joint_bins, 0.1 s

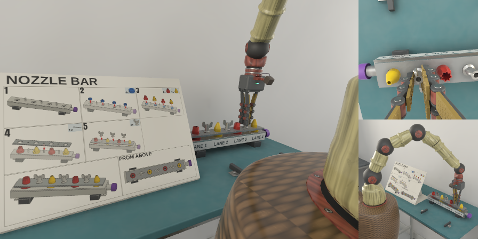R joints 28 26 31 79 0 43 -31, 587 -298 110, 0 -1 -100, -5 100 -1, 13. Torso joints 282. Base. Camera 0 247 289, 89 -37 -25, -37 -93 6

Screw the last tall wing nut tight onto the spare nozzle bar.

128 127 129 129 127 125 168 16 128 128 128 128
